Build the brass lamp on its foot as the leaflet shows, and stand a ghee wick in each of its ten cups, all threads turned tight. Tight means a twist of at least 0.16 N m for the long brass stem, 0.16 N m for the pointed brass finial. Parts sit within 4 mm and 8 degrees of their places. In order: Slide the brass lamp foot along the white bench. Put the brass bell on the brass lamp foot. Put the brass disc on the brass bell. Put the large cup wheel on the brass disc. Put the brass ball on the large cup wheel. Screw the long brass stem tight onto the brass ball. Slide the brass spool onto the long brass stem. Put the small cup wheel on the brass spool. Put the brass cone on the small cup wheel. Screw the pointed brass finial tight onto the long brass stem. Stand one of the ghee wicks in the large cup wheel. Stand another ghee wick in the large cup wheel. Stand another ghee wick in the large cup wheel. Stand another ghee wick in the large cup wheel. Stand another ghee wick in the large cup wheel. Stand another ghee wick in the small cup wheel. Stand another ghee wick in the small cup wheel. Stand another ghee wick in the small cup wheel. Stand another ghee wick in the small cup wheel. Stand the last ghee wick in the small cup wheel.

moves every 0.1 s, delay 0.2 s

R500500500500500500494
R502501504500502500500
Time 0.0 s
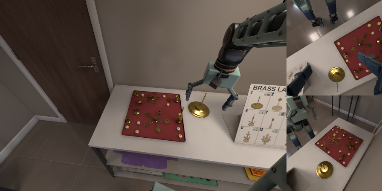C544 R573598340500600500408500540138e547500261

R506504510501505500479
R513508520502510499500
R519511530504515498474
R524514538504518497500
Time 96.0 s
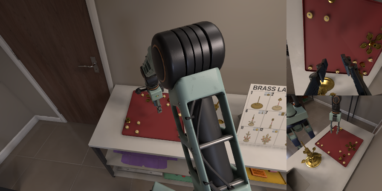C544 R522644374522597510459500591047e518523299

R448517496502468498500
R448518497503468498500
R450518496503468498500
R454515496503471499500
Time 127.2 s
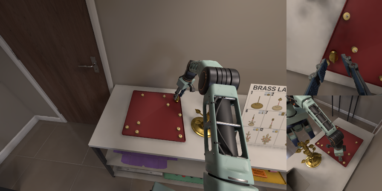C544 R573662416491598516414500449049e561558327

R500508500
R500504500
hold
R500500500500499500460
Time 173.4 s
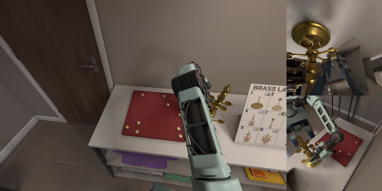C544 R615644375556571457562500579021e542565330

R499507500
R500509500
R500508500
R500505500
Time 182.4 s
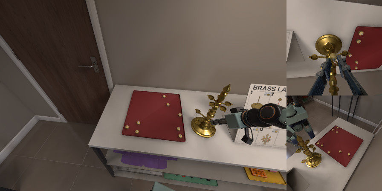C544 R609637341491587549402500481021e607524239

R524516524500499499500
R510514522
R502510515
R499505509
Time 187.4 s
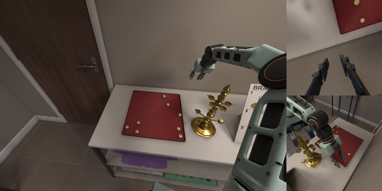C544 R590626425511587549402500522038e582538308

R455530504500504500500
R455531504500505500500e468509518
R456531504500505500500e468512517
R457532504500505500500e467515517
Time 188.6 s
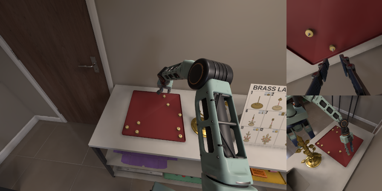C544 R550659430519586547407500537038e551551325

hold
R500506500
R500512500
R500517500
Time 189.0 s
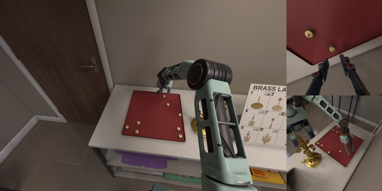C544 R550659430519586547407500537038e551552325

R500519500
R500518500
R500514500
R500507500
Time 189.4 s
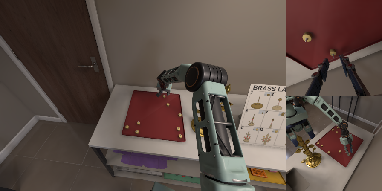C544 R550667430519586547407500537038e550556327

hold
R500501500
R500501500500500500482
hold
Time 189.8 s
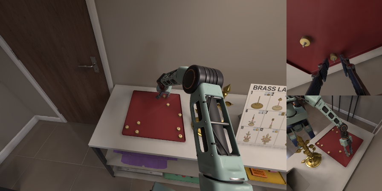C544 R550669430519586547407500537038e550557328

hold
hold
R500499500500500500497
hold
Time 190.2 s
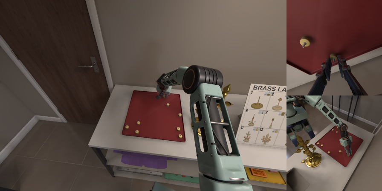C544 R550670430519586547407500537021e550558328

hold
R500500500500500500496
R500500500500500500509
R500499500
R500492500
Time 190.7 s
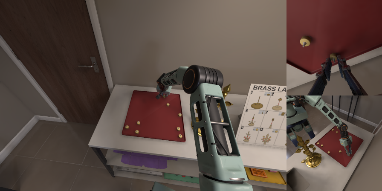C544 R550669430519586547407500537021e550557328

R500482499500499500500
R500469497500497500500
R502460494500494500500
R506454485499492500500
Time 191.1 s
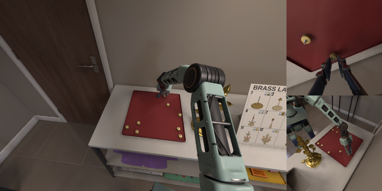C544 R550664429518586547407500536021e551552325

R509455475499491500500
R512461465500491500500
R514470457499491500500e525460463
R517481451499491500500
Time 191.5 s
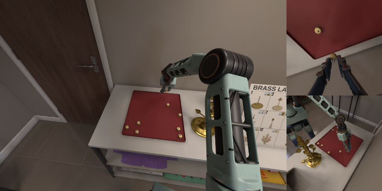C544 R553643419512586550403501523021e559534314

R518489449499491501500
R518495447499491501500
R518499448499491500500
R519502448499491500500
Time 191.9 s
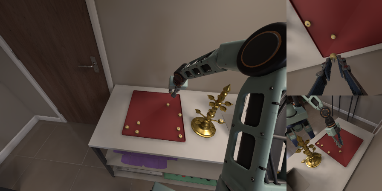C544 R559637400506586551401500511021e567519296

R520503446499490500500
R521503447499490500500
R522503448499491500500
R523503451499491501500
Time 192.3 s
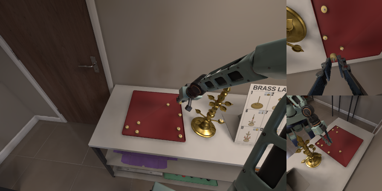C544 R567637376499586551400501497021e574512280

R524503452499491501500e541504454
R527502455500491501500e540507451
R529501457500491500500e540512448
R534502462499492500500e543521445
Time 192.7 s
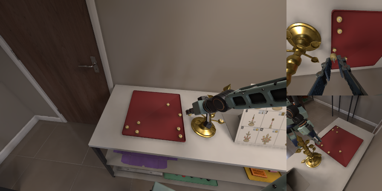C544 R577639355493587549401501483021e589512260

R540504468499491501500e545532444
R544508480500491501500e544539455
R543513495500492500500e541542473
R533514505500495499500e529533492
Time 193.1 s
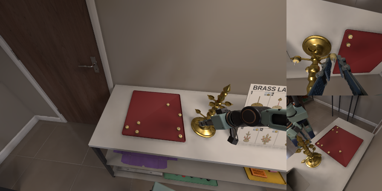C544 R592640339485587547405500470021e608525237

R522510508500497499500e516520502
R511505506500498499500
R505503503
R502501501
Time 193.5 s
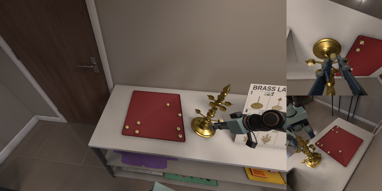C544 R605645340482587546407500463021e617536235

hold
hold
hold
R500504500
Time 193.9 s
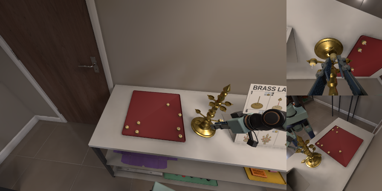C544 R606645341482587546407501462021e617536235

R500507500
R500508500
R500507500
R500505500
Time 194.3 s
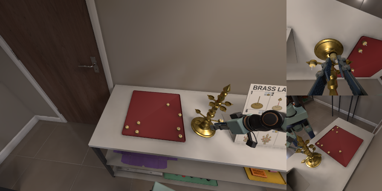C544 R606647341482587546407501462021e618537236

R500503500500500500511
hold
hold
hold
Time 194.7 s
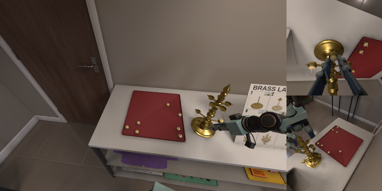C544 R606649341482587546407501462031e619538237

hold
hold
R502492496
R504483491
R507473485500503500500
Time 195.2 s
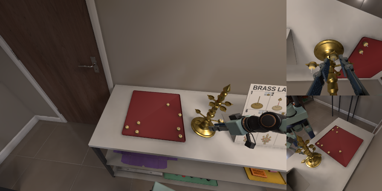C544 R606648340482587546407501462032e618537236

R509464482500507500500
R511457482500510500500
R514452485500511500500
R517449493500511501500
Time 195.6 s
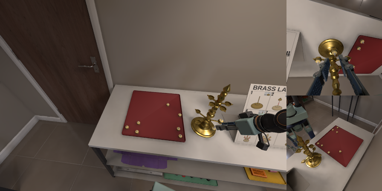C544 R610633333487587548404501471032e609529224

R520450504500511501500e482487490
R522457520500511501500
R522464534500511500500
R520475546500511500500
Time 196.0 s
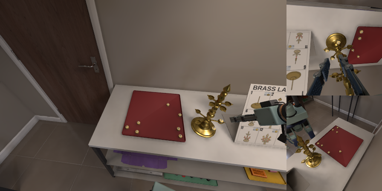C544 R618612334495587549401501488032e600522220

R517484551500511500503
R512489555500511500500
R505491555501512499500
R493490554501512499500e490495548
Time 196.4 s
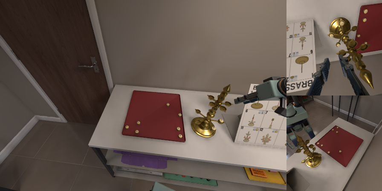C544 R625603355502587549400500504035e600518240

R480489550501512499500e483493544
R466490538501512499500e472487535
R455490527501511499500
R448491515501511499500
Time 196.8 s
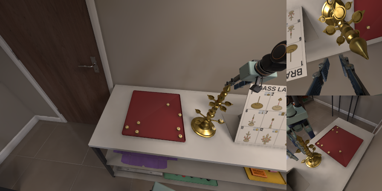C544 R618599376511587548402500522035e593515259

R446494508500511500503
R445503504500511500503
R448514502500511500500e468491513
R454527501500512500500e478498518
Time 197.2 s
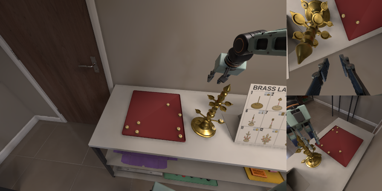C544 R595597381520587546407501538038e576507267

R462538501500512500500
R471547501500511501500
R478550501500511501500
R484553500500511500500
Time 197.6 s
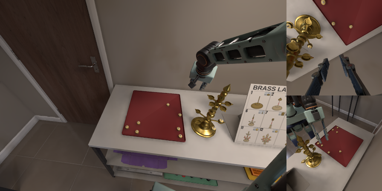C544 R577615382528586542416501555038e568508277

R487556500500511500500e495520539
R491555500501511501500e497523539
R494554500501511501500e496526538
R495553500500511500500e494528537
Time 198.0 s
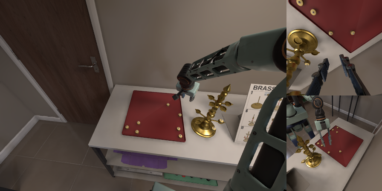C544 R573636382534586537425501566038e566517294

R497548500500510500500e494528533
R499534500501507500500
R500520499501504500500
R500509499500502500500
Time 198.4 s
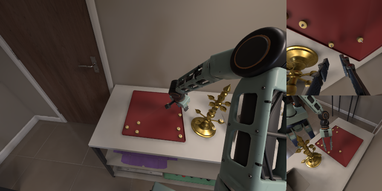C544 R571656382539586533435500576038e563528308

R501505500
R500502500
hold
hold
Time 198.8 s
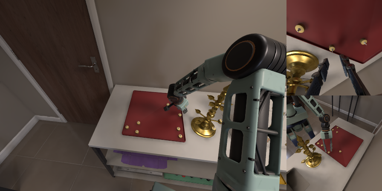C544 R571659382540586532437500578038e563530310

hold
R500510500
R500520500
R500523501
R500520500
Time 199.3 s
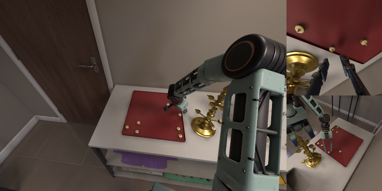C544 R571662382539586532437500578038e562533312

R500512500
R500505500
hold
hold
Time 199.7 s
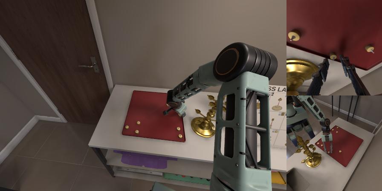C544 R571669382540586532437500578038e562537315

R500500500500500500482
hold
hold
hold
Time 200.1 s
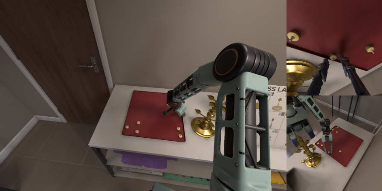C544 R571669382539586532437500578031e562537315

hold
hold
R500492500
R500482499500501500500
R501470496500504500500
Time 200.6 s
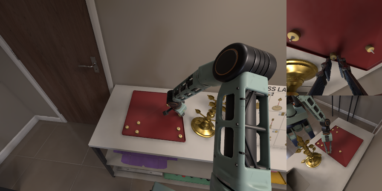C544 R571669382539586532437500578021e562536314

R503461491500507500500e504476478
R506458481500509501500
R510458472500509500500
R514465463500509500500
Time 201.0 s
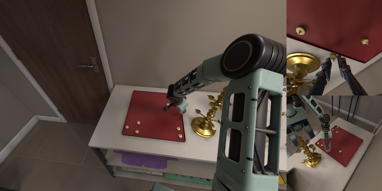C544 R572652378542586529444500583021e563525305

R519475459499510500500
R526489462499510500500
R530501467499509500500
R525506477499506500500
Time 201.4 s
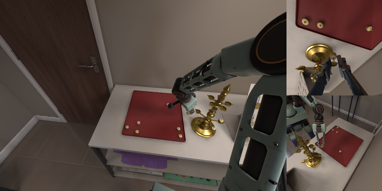C544 R579641363545586524454499589021e562514291

R516506488500504500500
R508504494
R503502497
R501501499
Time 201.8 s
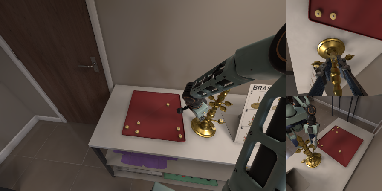C544 R588643354546586520462499592021e563513289

hold
R500500500
hold
R500500500
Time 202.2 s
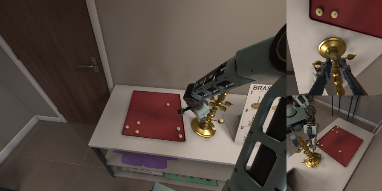C544 R588644354546586520462499593021e563513289

R500504500
R500507500
R500508500
R501507500
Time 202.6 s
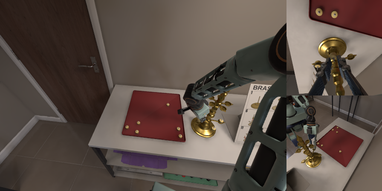C544 R588645354546586520462500592021e563514290

R500505500
R500503500500501500511
hold
hold
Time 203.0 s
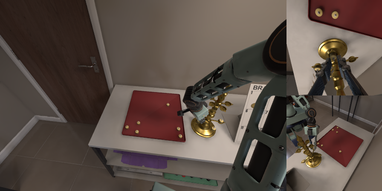C544 R588647354546586519462500593021e564515292

hold
hold
hold
R496492498
R491486498500499500500
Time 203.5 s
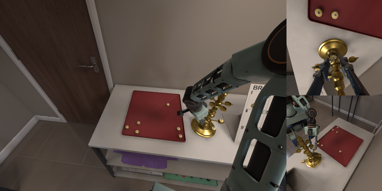C544 R588647354547586519463500593032e564515292

R486485502500498500500
R483488510499496500500e498498497
R478494524499494500500e500505508
R474501537500492500503e500512520
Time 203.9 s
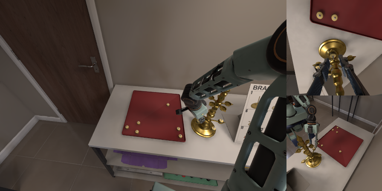C544 R584642355546586520461500592032e562513289

R472507544500491500500
R472510547500490500504
R472511548501489500500
R472513548501489500500
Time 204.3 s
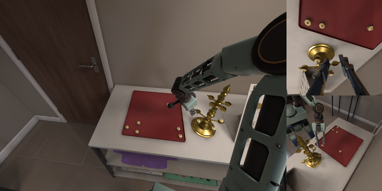C544 R573643371544587525450501586036e561520299

R474515547501490500500
R475516546501490500503e497530528
R477520543501490500500
R480522537501491500500
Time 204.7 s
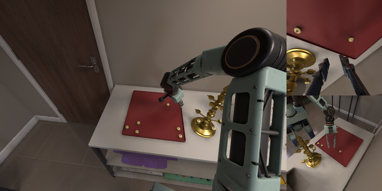C544 R561649392539586531437501578038e559533312

R487519525501493500500
R494514512501495500500
R498508504
R499504502
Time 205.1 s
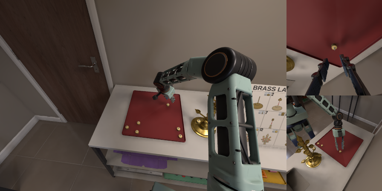C544 R554658406536586535428501570039e557543320

hold
hold
hold
R500506500
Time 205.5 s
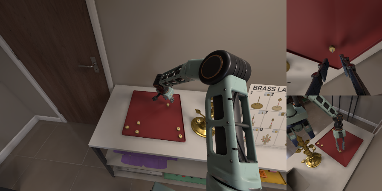C544 R554659407535586536428501569039e557544320

R500512500
R500518500
R500519500
R500518500
